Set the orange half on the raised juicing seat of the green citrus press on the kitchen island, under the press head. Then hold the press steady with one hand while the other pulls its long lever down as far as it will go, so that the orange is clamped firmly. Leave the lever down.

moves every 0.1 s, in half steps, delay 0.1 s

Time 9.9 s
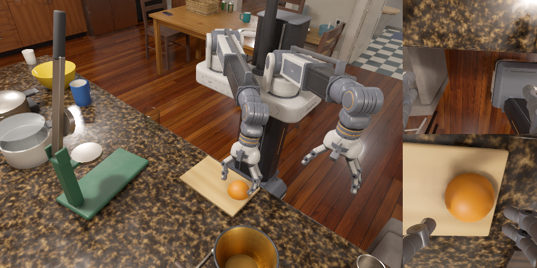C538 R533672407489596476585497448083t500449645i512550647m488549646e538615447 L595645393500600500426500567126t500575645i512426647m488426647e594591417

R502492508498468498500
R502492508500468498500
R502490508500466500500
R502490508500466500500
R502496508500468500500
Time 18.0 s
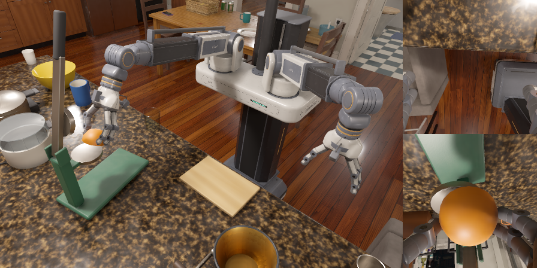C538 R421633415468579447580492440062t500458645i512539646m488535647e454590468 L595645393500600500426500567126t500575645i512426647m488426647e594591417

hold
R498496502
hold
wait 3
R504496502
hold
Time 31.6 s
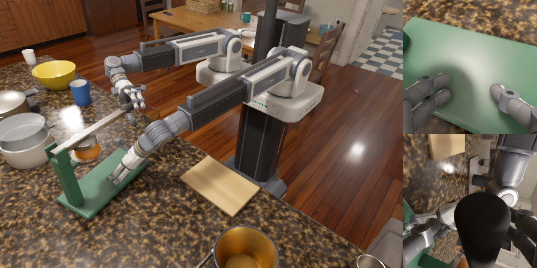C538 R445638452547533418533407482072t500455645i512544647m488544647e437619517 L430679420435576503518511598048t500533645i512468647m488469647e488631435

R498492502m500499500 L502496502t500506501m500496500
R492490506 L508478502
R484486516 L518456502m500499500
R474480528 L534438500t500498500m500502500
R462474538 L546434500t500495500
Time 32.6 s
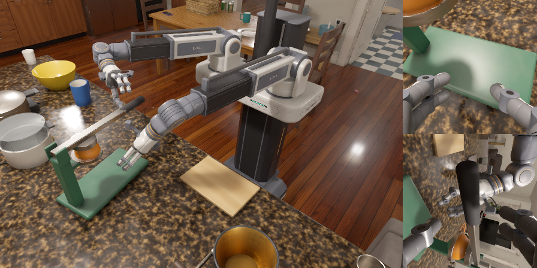C538 R432629465547533418533407482071t500456645i512544647m488544647e426612526 L443661420436577503518512598049t500533645i512468647m488467647e498616436

R488490514 L504494502
R496494506
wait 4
R504498502 L502496502
R506498504
hold
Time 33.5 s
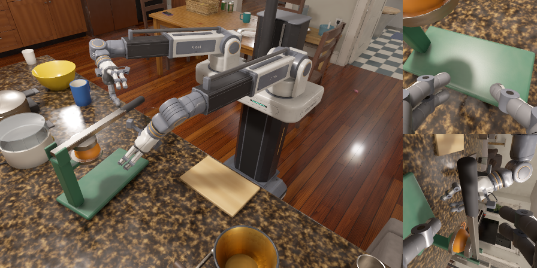C538 R429628467547533418533407482071t500456645i512544647m488544647e423610529 L443660420436577503519512598048t500533645i512468647m488467647e500614436

L502496502
hold
hold
hold
hold
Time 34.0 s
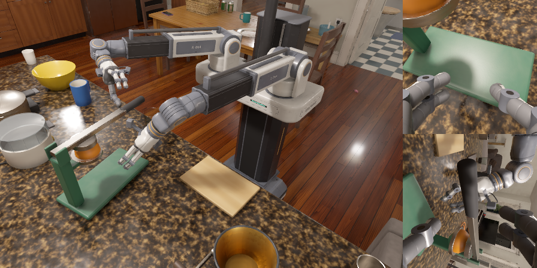C538 R429628467547533418533407482071t500456645i512544647m488544647e423610529 L443660420436577503519512598048t500533645i512468647m488467647e500614436

hold
hold
hold
hold
hold
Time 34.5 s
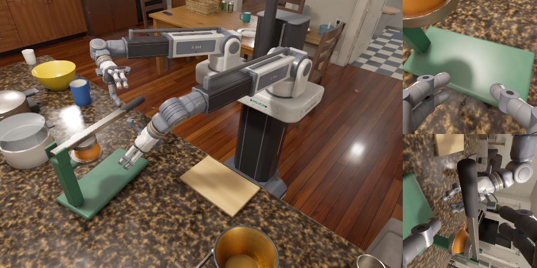C538 R429628467547533418533407482071t500456645i512544647m488544647e423610529 L443660420436577503519512598048t500533645i512468647m488467647e500614436

done
